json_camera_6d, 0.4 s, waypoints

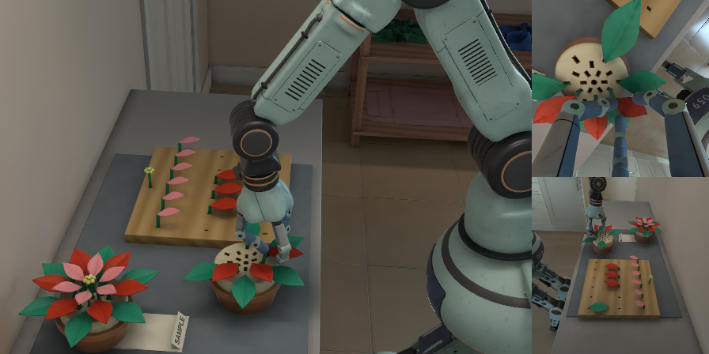R 10 125 1275, 12 79 60, 99 -8 -9, 29, tips 0 -13 142, 23 15 146, -24 13 147. Base. Camera 976, 2 -81 -59
{"arm": {"position": [0.010, 0.125, 1.275], "rotation": [0.021, -0.609, 0.793, 0.993, -0.082, -0.089], "gripper": 0.029, "thumb": [0.000, -0.013, 0.142], "index": [0.023, 0.015, 0.146], "middle": [-0.024, 0.013, 0.147]}, "base": [0.000, 0.000, 0.000]}

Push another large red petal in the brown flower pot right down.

{"arm": {"position": [0.018, 0.120, 1.272], "rotation": [0.029, -0.599, 0.800, 0.998, -0.026, -0.056], "gripper": 0.047, "thumb": [0.000, -0.028, 0.145], "index": [0.029, 0.017, 0.146], "middle": [-0.030, 0.017, 0.147]}, "base": [0.000, 0.000, 0.000]}
